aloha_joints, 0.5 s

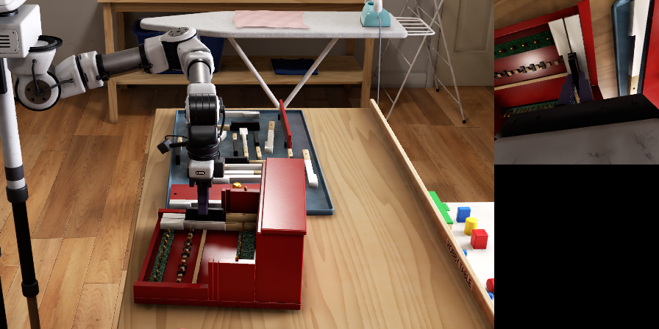R joints -11 104 94 99 77 84 -83, 640 -327 72, 0 0 -100, 9 100 0, 10. Torso joints 601. Base. Camera 654 -1842 843, 5 91 -40, 100 -5 1
[-0.187, 1.809, 1.636, 1.736, 1.346, 1.468, -1.440, 0.09, 0.601, 0.000, 0.000, 0.000]

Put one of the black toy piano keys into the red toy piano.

[-0.185, 1.793, 1.657, 1.742, 1.367, 1.449, -1.445, 0.06, 0.601, 0.000, 0.000, 0.000]
